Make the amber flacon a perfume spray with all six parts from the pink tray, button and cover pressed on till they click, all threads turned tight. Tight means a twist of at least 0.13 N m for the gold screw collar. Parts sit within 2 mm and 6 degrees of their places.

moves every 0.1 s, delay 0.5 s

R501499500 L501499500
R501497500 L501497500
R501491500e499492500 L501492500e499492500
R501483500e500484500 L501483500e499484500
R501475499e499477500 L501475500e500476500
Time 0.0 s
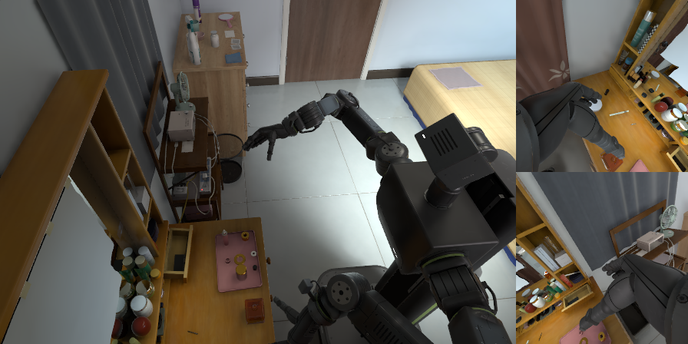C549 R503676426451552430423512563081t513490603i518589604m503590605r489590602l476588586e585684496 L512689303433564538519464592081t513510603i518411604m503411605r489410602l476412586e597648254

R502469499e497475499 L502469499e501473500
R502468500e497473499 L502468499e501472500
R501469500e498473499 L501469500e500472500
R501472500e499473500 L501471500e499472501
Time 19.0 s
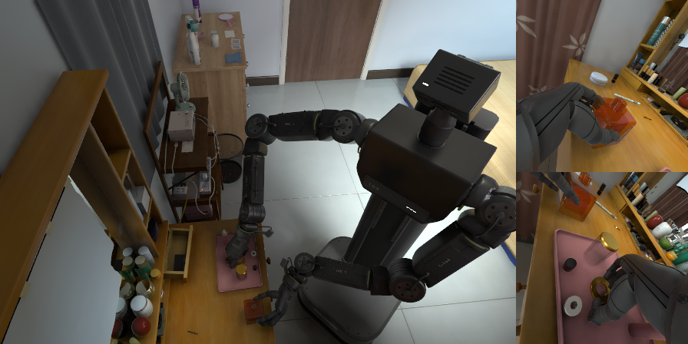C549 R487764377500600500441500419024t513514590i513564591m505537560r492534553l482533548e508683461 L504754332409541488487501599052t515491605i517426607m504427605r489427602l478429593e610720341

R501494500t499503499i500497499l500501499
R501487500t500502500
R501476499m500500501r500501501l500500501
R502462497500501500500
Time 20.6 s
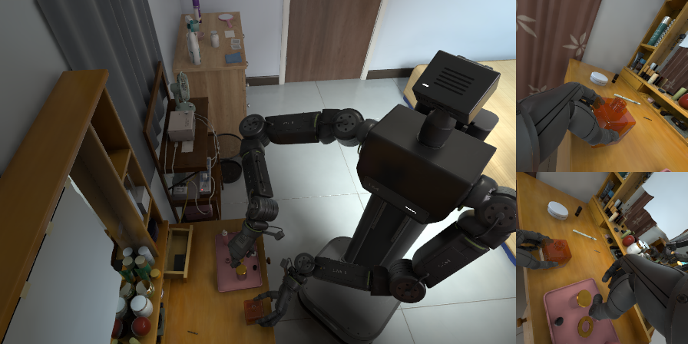C549 R492731360500600500426500433014t514520591i514557592m505537562r492534555l483533550e502678453 L504754331409541488487500599052t514491605i517426607m504427605r490426602l478428592e610720341

Rt500503500i501495500
R501499500t500503500i501495500 L501499500t497458485i500513500
Rt500503500i501495500
Rt500504500
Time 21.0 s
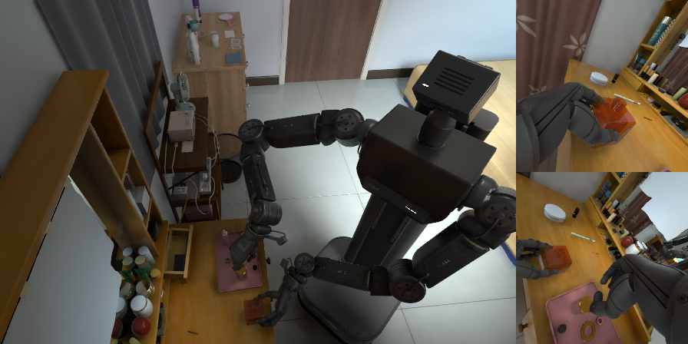C549 R493731358500600500424500435007t515524591i515551592m505537562r492534555l482533550e502680449 L504754331409541488487500599052t514491605i517426607m504427605r490426602l477428592e610720341

Rt500504500
Rt500505500
R501499502500499500500t500499500i499507500
R499498507500497500500t500491501i499513500
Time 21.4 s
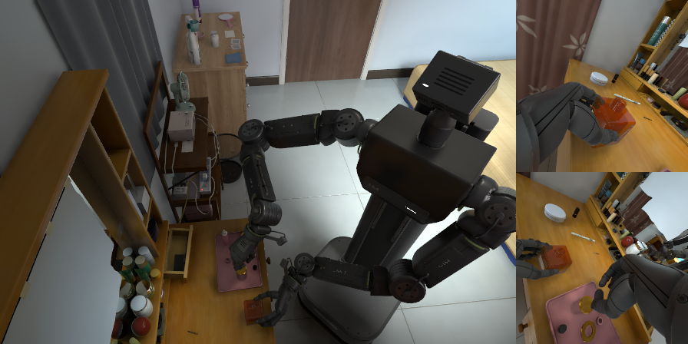C549 R493731358500600500424500435000t515528591i516545592m505536562r492534555l482533550e502680449 L504754331409541488487500599052t513491605i517426607m504427605r490426602l477428592e610720341

R497499512500494500500t499486499i498517499
R495504517500493500500t498483500i497518500
R494509519500493500500t498484500i498515500
R494514520500494500500
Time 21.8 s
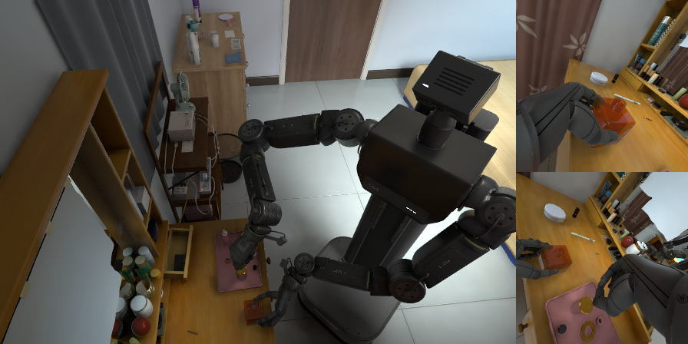C549 R493731358500600500424500435000t515532591i516543592m505537562r492534555l482533550e502680449 L504753331410541488487500599052t513491605i517426607m504426605r490426602l477428592e610720341

R494516519500494500500i499505500
R494517519500494500500
R494518518500494501500
R495519518500494500500
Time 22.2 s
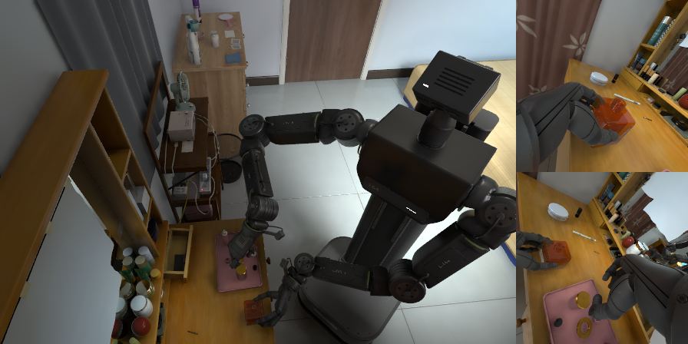C549 R492731362500600500428500430021t514517591i514563592m505537562r492534555l482533550e502678453 L504753331409541488487500599052t513491605i517426607m504426605r490426602l477428592e610720341

R495520517500494500500
R496521515500494500500
R496522513500494500500
R497523511500494500500
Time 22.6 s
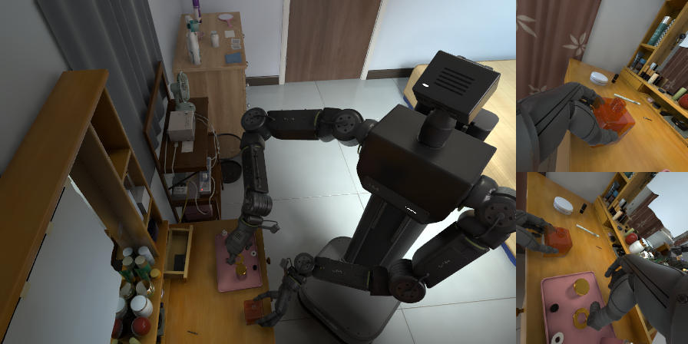C549 R489738369500600500434500425032t513509591i513570592m505537562r492534555l482533550e504676460 L504753331409541488487500599052t513491605i517426607m504426605r490426602l477428592e610720341

R498524509500494501500
R498524508500495501500
R499525506500495500500
R500524504500495500500
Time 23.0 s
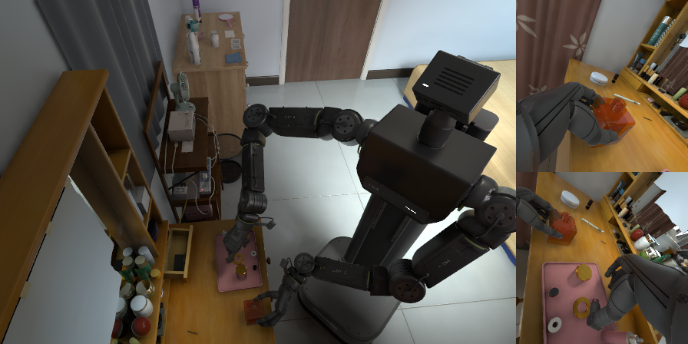C549 R487744374500600500439500421032t513509591i513570592m505537562r492534555l482533550e506675463 L504753331410541488487500599052t513491605i517426607m504426605r490426602l477428592e610720341

R501521502500495500500
R501513501
hold
hold
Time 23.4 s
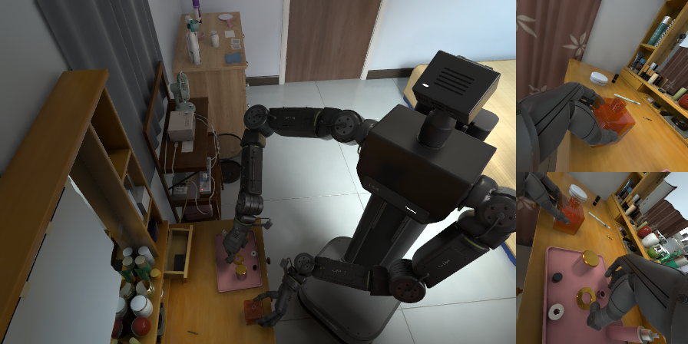C549 R486752377500600500444500417032t513509591i513570592m505537562r492534555l482533550e506677464 L504753331410541488487500599052t513491605i517426607m504426605r490426602l477428592e610720341

hold
hold
hold
hold
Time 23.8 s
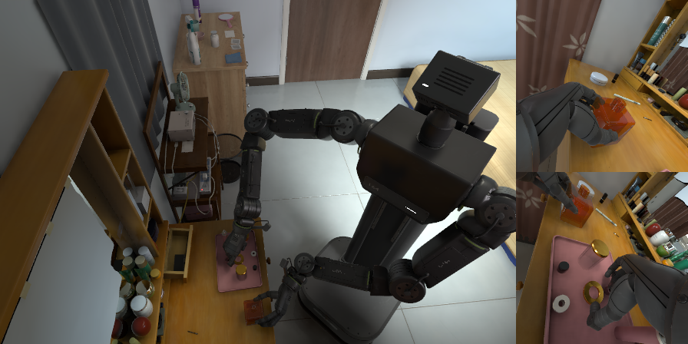C549 R486759377500600500448500414032t513509591i513570592m505537562r492534555l482533550e507679463 L503753331410541488487500599052t513490605i517426607m504426605r490426602l477428592e610720341

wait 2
R501505500
R502511500
R502514500
R501513500
R501508499
Lt499458486i500512500m500520497
hold
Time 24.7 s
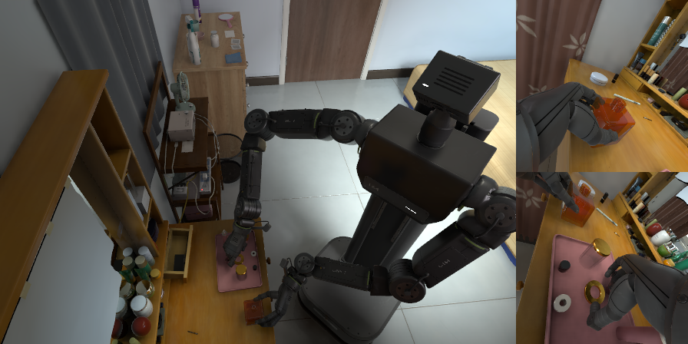C549 R486760377500600500448500414032t513509591i513570592m505537562r492534555l482533550e507680463 L504753331410541488487500599052t513490605i517426607m504426605r490426602l477428592e610720341

hold
hold
hold
hold
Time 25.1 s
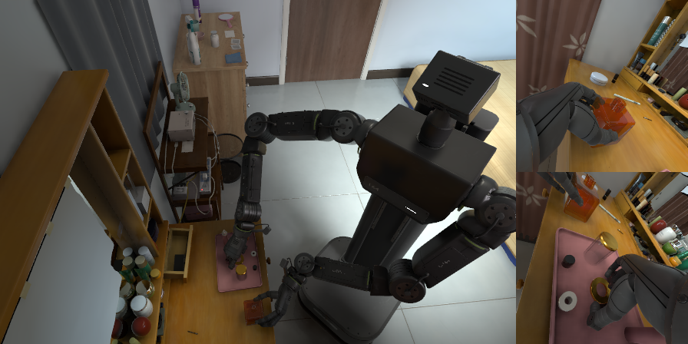C549 R486764377500600500448500414032t513509591i513570592m505537562r492534555l482533550e507682462 L503753331410541488487500599052t513490605i517426607m504426605r490426602l477428592e610720341

R501500500500501500500t501505499i501495499
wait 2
R501499500500499500500t500505500i500495501
Rt500504500
Rt500501500i500500501
Ri500498499m500500499l500500499
Rt500502499i501496498m500500497r500500497l500500498
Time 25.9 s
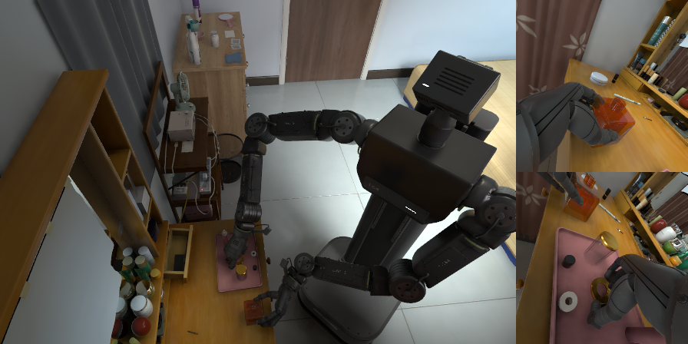C549 R486764377500600500448500415027t513512591i513566591m505537562r492534555l482533550e507683461 L504753331410541488487500599052t513490605i517425607m503426606r490425602l477428592e610720341

hold
Rt500504499i500495499m500500497l501500498
Ri500495499m500500497r500500498l501500498
Rr500500498
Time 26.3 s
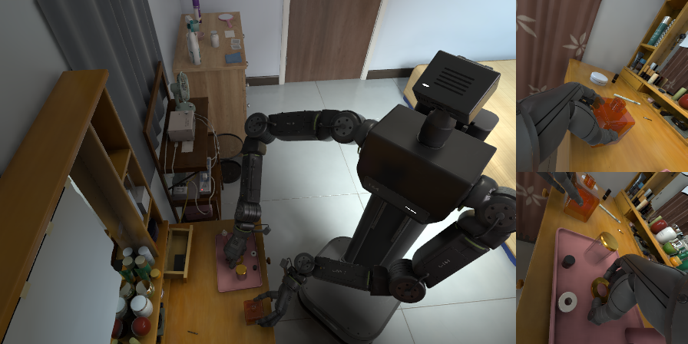C549 R486764377500600500448500414024t513514591i513564592m505537562r492534555l482533550e507682461 L504753331410541488487500599052t513490605i517425607m503426606r490425602l477428592e610720341

Rm500500497r500500498l500500498
hold
Rm500500498r500501498l500501498
hold
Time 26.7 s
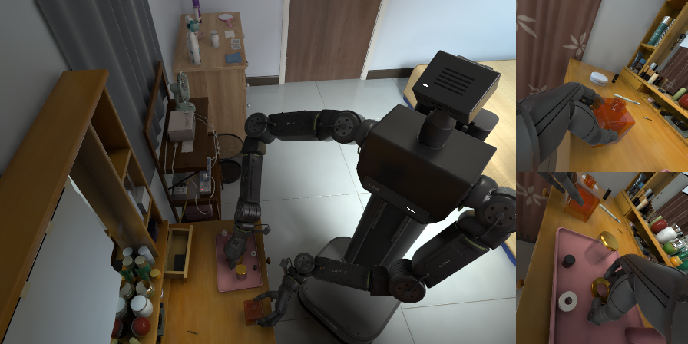C549 R486764377500600500448500414023t513514590i513564591m505537559r492534552l482533548e507682461 L504753331410541488487500599052t513490605i517425607m503426606r490425602l477428592e610720341

hold
R501498500
R501497500m500501499r499501499l500501499
R501496500
R501495500
R502492500
R502490500
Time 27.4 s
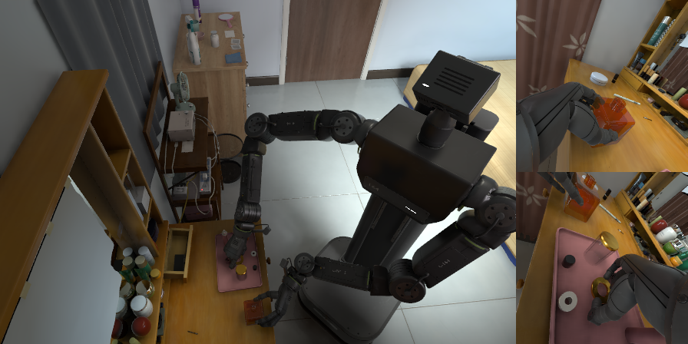C549 R486764377500600500448500414023t513514590i513564591m505537555r492535549l482534545e507682461 L504753331410541488487500599052t513490605i517425607m503426606r490425602l477428592e610720341

R501488500
R501485500
R501478500
R502470498500501500500
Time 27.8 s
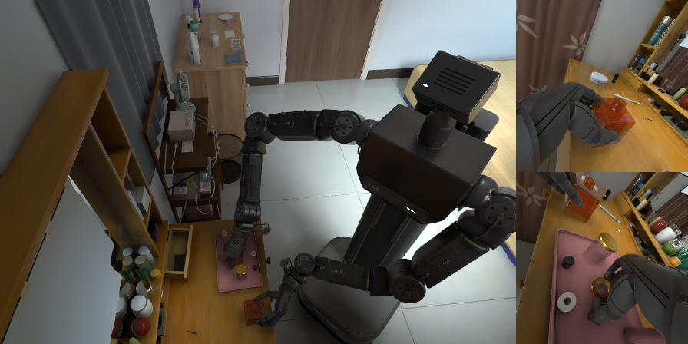C549 R486763377500600500448500414024t513514590i513564591m505538554r491535548l482535544e507682462 L503753331410541488487500599052t513490605i517425607m503426606r490425602l477428592e610720341

R504458492500504500500t500502500i500497499m500500501
R507451483500507500500m500499502r500500501l500499501e494486497
R512452471500512500500r500500502l500499502
R515459459500516500500m500500502
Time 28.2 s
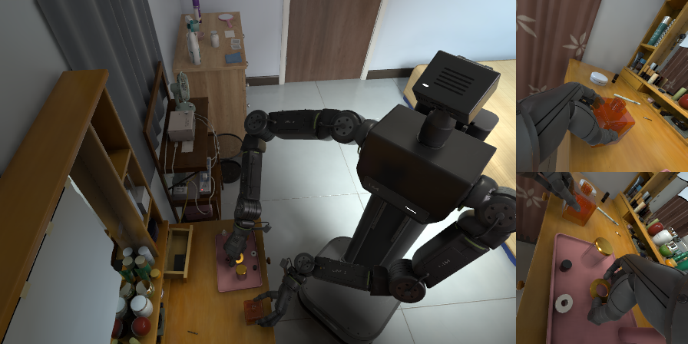C549 R486760377500600500449500414024t513515590i513563591m505538554r491535548l482535544e507680463 L504753331410541488487500599052t513490605i517425607m503426606r490425602l477428592e610720341

R518471451500520500500t500503499
R519480447500522501500t501504499i501496499
R520489446500523501500m500500499r500500499l501500499
R520493445500523501500t501505499i501495499e498524431
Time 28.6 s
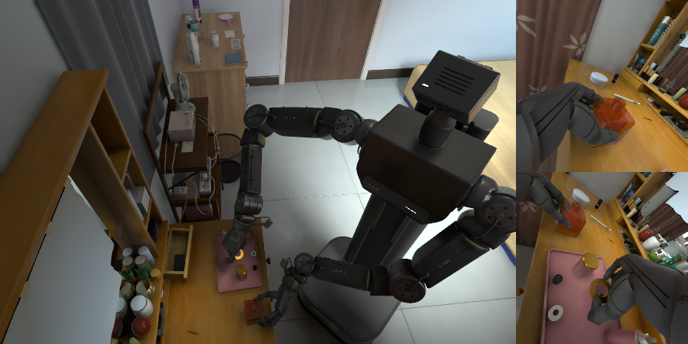C549 R487748375500600500445500416023t513514591i513563591m505537555r491535548l482535544e506676464 L504753331410541488487500599052t513490605i517425607m503426606r490425602l477428592e610720341

R521498445500523500500t500505499m500500498l500501499e495503425
R520501448500522500500r500500499l500501499e491475421
R515505459500519501500e493466431
R509508472500516501500e498471448
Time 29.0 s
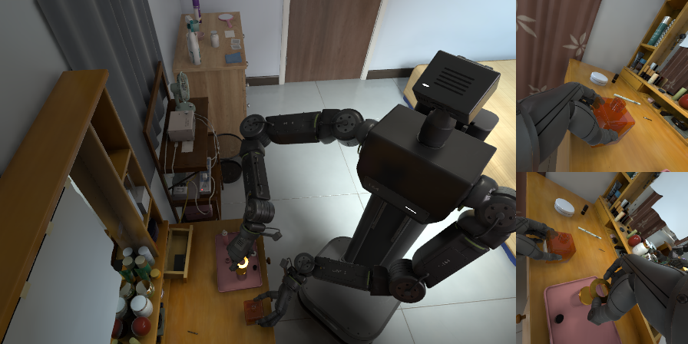C549 R492737360500600500429500429023t513515591i514563591m505537557r491535550l482534546e503680451 L504753331410541488487500599052t513490605i517425607m503426606r490425602l477428592e610720341

R504507485500510501500e501483469
hold
Rt500504499i500496499
Rt500503499i500497499m500500501
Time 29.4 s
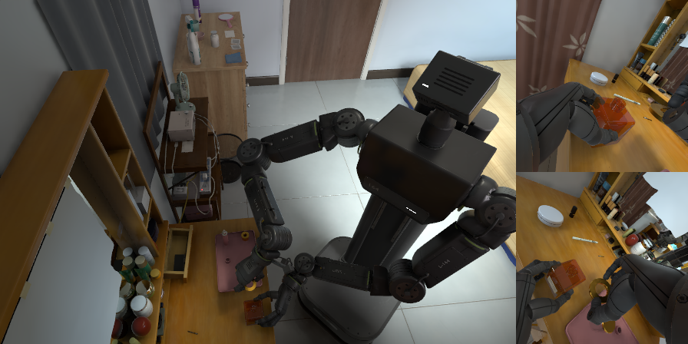C549 R498736342501600500413501450023t514515591i514563591m505537555r491535549l482535544e501683427 L504753331410541488487500599052t513490605i517425607m503426606r490425602l477428592e610720341

Rr500500501l500499501
Rm500500502
Rr500500502
hold
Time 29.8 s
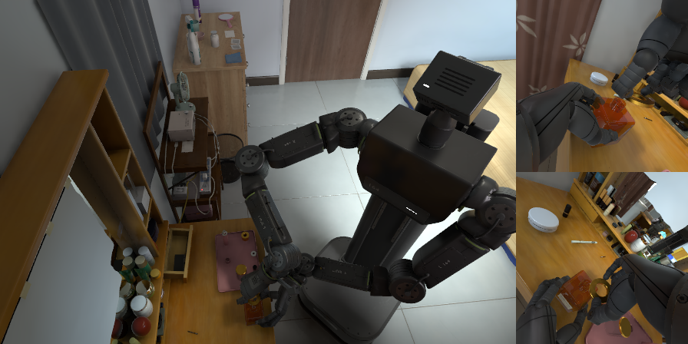C549 R500738334500600500407500463023t514515591i514563591m505537555r491535549l482535544e500676414 L504753331410541488487500599052t513490605i517425607m503426606r490425602l477428592e610720341

hold
R501501496495500499500e499497500
R501502492491500497500e498496502
R501503489488500495500e498497504
R501504490488500495500
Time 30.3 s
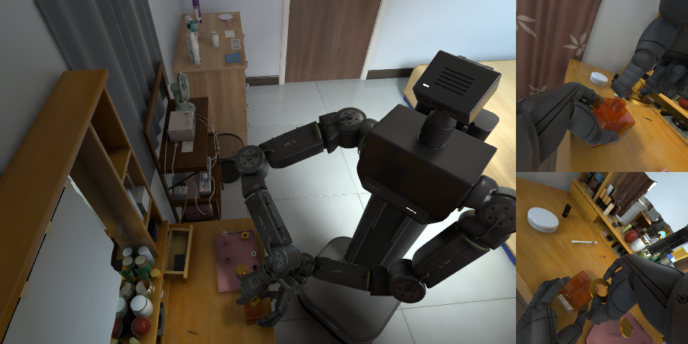C549 R500739334500600500407500463023t514515591i514563591m505537557r491535550l482534545e500676414 L504753331410541488487500599052t513490605i517425607m503426606r490425602l477428592e610720341

R502506493
R502508496495500498500
R502508498
R501508499
R501508500
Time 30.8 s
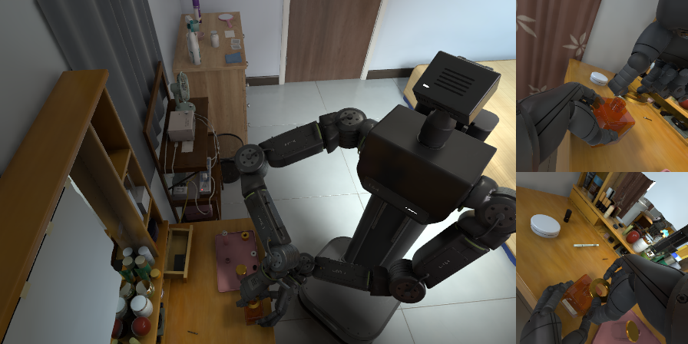C549 R500739332503600492407500463023t514515591i514563591m505537557r491535551l482534545e500675414 L504753331410541488487500599052t513490605i517425607m503426606r490425602l477428592e610721341

R501508500
R501508500
R501508500
R501507501
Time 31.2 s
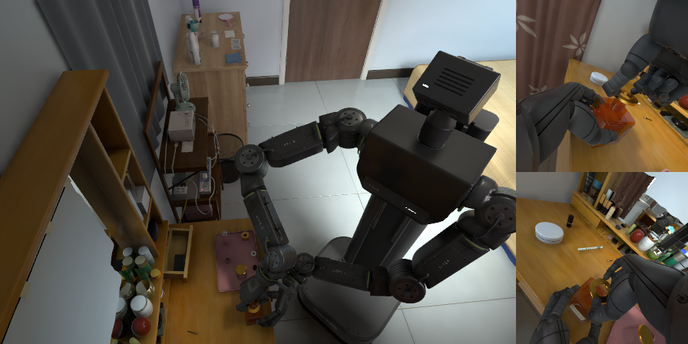C549 R500742330506599485407500463023t514515591i514563591m505537557r491535551l482534545e500676415 L504753331410541488487500599052t513490605i517425607m503426606r490425602l477428592e610720341

R501507501
hold
hold
hold
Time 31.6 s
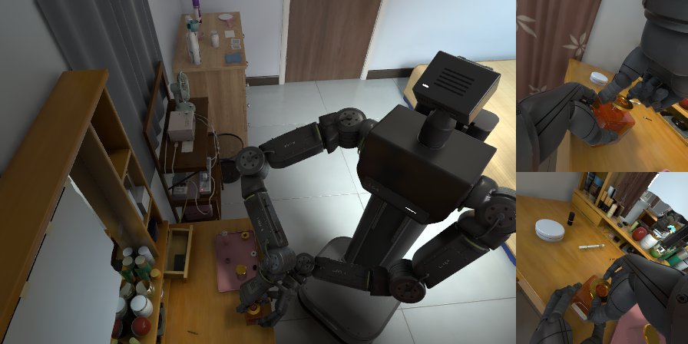C549 R500745329506599485407500463023t514515591i514563591m505537557r491535551l482534545e501678415 L504753331410541488487500599052t513490605i517425607m503426606r490425602l477428592e610720341

hold
R501499500500501500500t499501500i500498500
R501499500500502500500t499500500i500499500
R501499500500501500500t500499500i500501500
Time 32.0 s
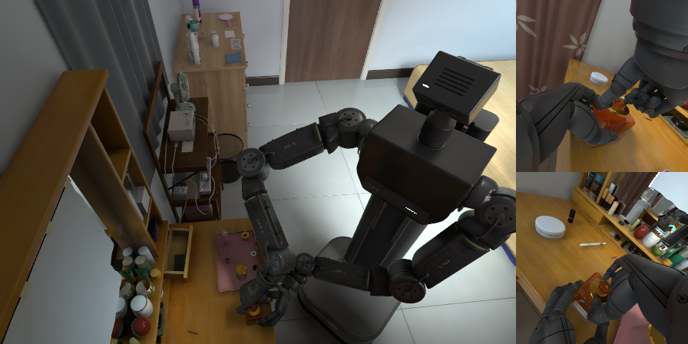C549 R500747330506599485407500463023t514515591i514563591m505537557r491535551l482534545e501679415 L504753331410541488487500599052t513490605i517425607m503426606r490425602l477428592e610720341

R502498500t500498500i500502500
R502490500500499501500t500497500i500504500
R501481500t499494501i499507501m500499503r500500502l500499502
R501476500m500499504l501499502
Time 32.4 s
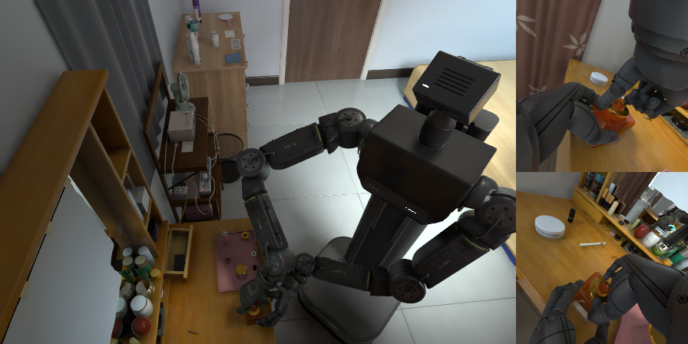C549 R500748330506599485407500464023t514515591i513563592m505537557r491535551l482534545e501679415 L504753331410541488487500599052t513490605i517425607m503426606r490425602l477428592e610720341

R501476500m500500504l501499502e496486501
R502483500i500501500m500500503r500500502l501499502
Rl500500501
Rl500500501
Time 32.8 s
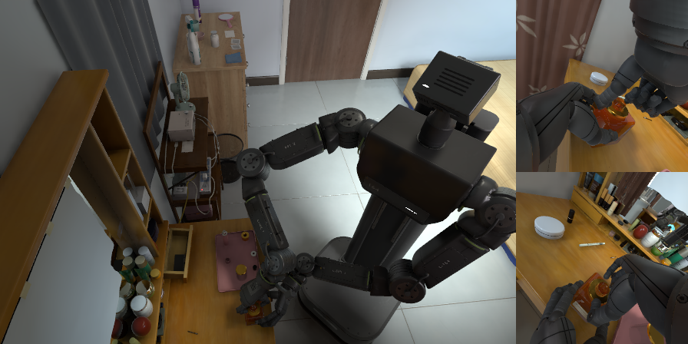C549 R500746330506599485407500464027t513512591i513566592m505537557r491535551l482534545e501679415 L503753331410541488487500599052t513490605i517425607m503426606r490425602l477428592e610720341

Rr500499501l500500501
hold
Rl500500501
Rt500500501i500501502
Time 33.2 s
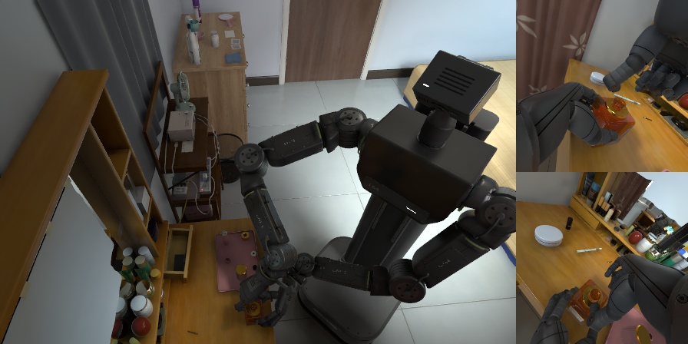C549 R500739329505599485407499464033t513508592i513571593m505537562r492535553l482532548e500675415 L504753331410541488487500599052t513490605i517425607m503426606r490425602l477428592e610720341

Rt501497506i499505507
Rt501491511i499511511
Rt501485510i500515509r500500501
Rt501485505i501511504
Rt500491501i502506500
Rt499496500i501501500
hold
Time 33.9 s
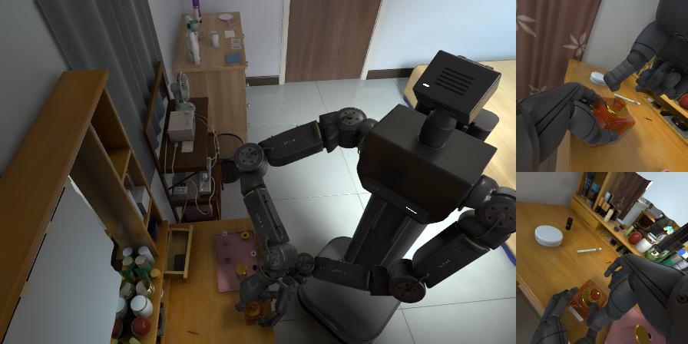C549 R500739329506599485407500464040t513504598i512577600m505536562r492534555l482532549e500675415 L504753331410541488487500599052t513490605i517425607m503426606r490425602l477428592e610720341

hold
R501491502501496501500t500502501i500498501
R501483504502491503500t500507501i500492501
R501477510503486505500t500512501i500489501
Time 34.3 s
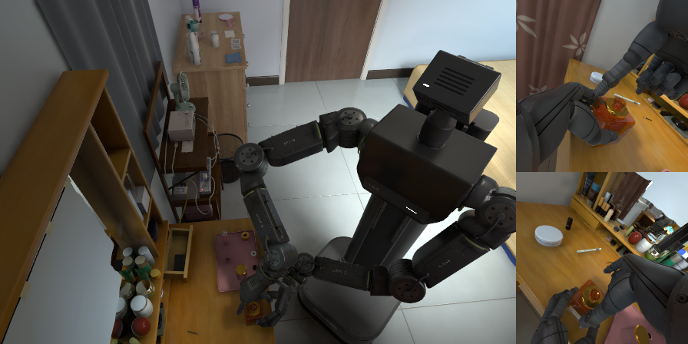C549 R500739329506599485407500464059t514490603i513587604m505536562r492534555l482532550e500675415 L504753331410541488487500599052t513490605i517425607m503426606r490425602l477428592e610720341

R502477518504482507500t500512500i500488500
R502480526504479508500t500512500i500488500
R502485532505478508500t500512500i500487500
R501490537505477508500t500514500i500487500
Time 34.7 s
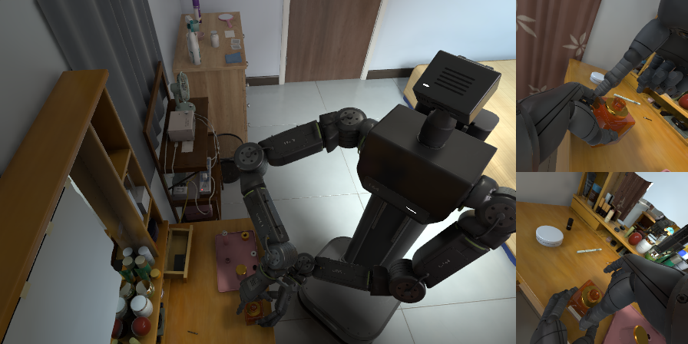C549 R500738330505599485408499462059t513491604i513587604m505536562r492534555l482532550e500675416 L504753331410541488487500599052t513490605i517425607m503426606r490425602l477428592e610720341

R502495541505477508500t500505500i500497500
R502499544505478508500t500499500i500499500e501489547
R502502547505478508500t500501500i500498500e504489550
R502505548505478508500t500503500e507489552
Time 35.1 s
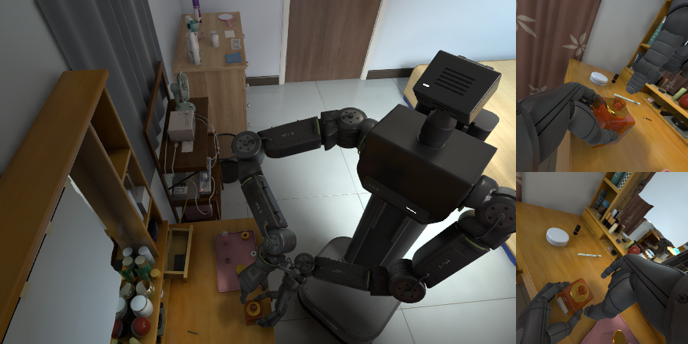C549 R500730337499600491420494441033t513507604i513569605m505536562r492534555l482532550e497668426 L504753331410541488487500599052t513490605i517425607m503426606r490425602l477428592e610720341

R502508547505478507500t500505500
R502511545505478507500t500502500i500498500
R502514542505478508500t500506499i500493499m500500499r500500498l500501499
R501517538505478508500t500501500i500499500m500500501r500499500l500501501
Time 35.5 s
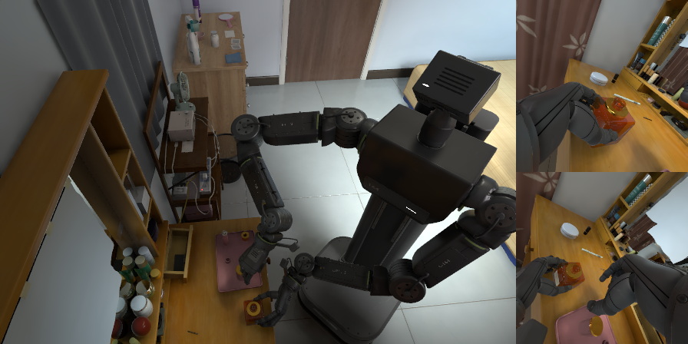C549 R500729352491599495439491421025t513512605i513564605m505536562r492534555l482532550e497665442 L503753331410541488487500599052t513490605i517425607m503426606r490425602l477428592e610720341

R502521534505478508500t500506499i500495499m500500499r500500499l501501500
R502525530505478508500t499499500i499503500m500500501r500500501l501500501
R502529526505478508500
R501533521505478508500
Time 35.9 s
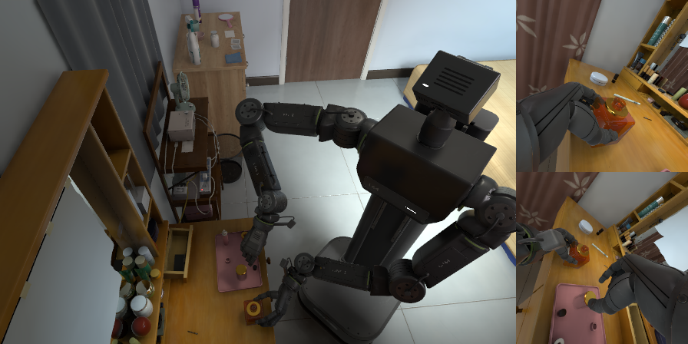C549 R500732366484599497459491409020t513516605i513561605m505536562r492534555l482532550e500663454 L504753331410541488487500599052t513490605i517425607m503426606r490425602l477428592e610720341

R502537516505478508500
R502536510504480507500
R502532506503484506500
R502522503502490503500
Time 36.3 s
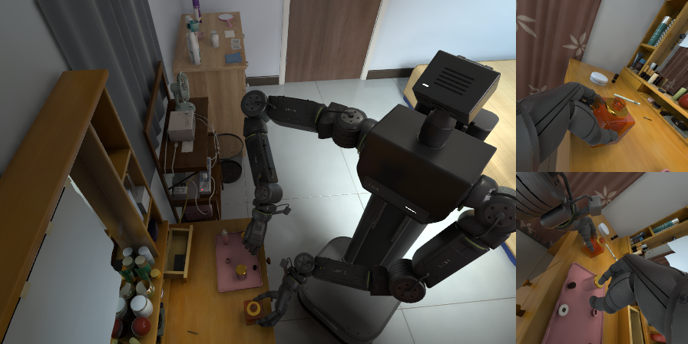C549 R500739377475597498484493401015t513520604i513558605m505536562r492534555l482533550e504663466 L504753331410541488487500599052t513490605i517425607m503426606r490425602l477428592e610720341

R502511502501495502500
hold
hold
hold
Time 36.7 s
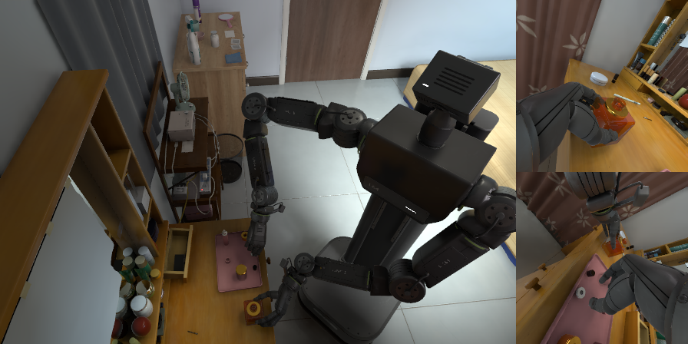C549 R500751382468595496509498400018t512518604i512560605m505536562r492534555l482533550e505665467 L504753331410541488487500599052t513490605i517425607m503426606r490425602l477428592e610720341

hold
hold
hold
hold
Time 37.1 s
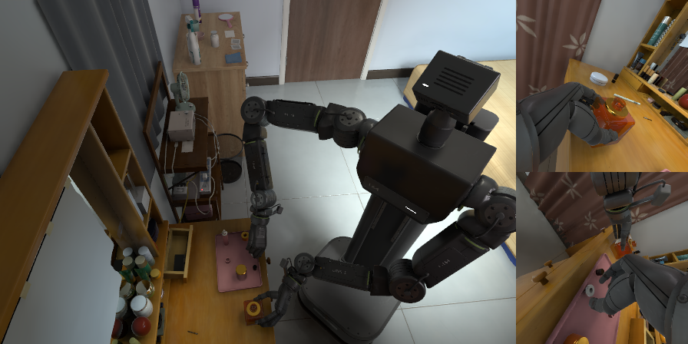C549 R500756382466594494515500401018t512518604i512560605m505536562r492534555l482533550e504667465 L504753331410541488487500599052t513490605i517425607m503426606r490425602l477428592e610720341

R501505499
R501510498
R500512498
R501512499t500502500i500498500
R501508500500501500500t500505500i500496500
hold
Rt500504500i500496500
R501499500500499500500t500503500i500496500
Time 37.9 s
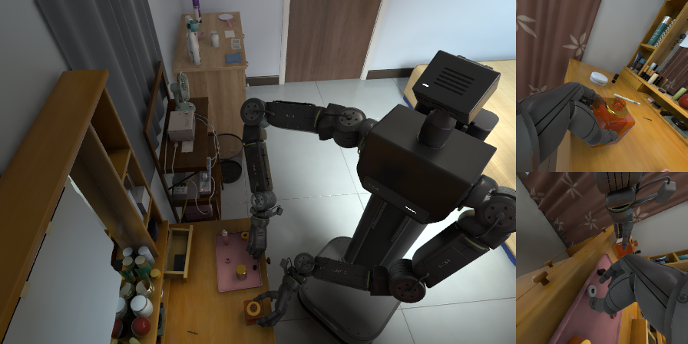C549 R500758382466594495515500401018t512518604i512560605m505536562r492534555l482533550e504668464 L504753331410541488487500599052t513490605i517425607m503426606r490425602l477428592e610720341

R501499500t500503500i500496500
R501497500t500503500i500496500
R502487500t501500500i500499500
R502474497500499500500t501505499i501495499m500500499r500500499l500500499
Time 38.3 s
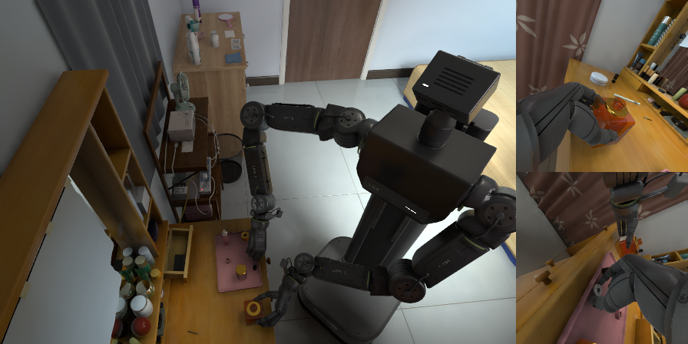C549 R500760382466594495515500401012t512522604i513557605m505536562r492534555l482533550e504670463 L504753331410541488487500599052t513490605i517425607m503426606r490425602l477428592e610720341

R501462485500494500500t501509497i502491497m500500497r500500497l500500498e495477497
R501457471500488500500t501511497i502489497e491476487
R501458458500482500500t500511497i501489497m500500497l501500498e487478474
R502463449501479500500m500500497r500500498l501500498e484479463
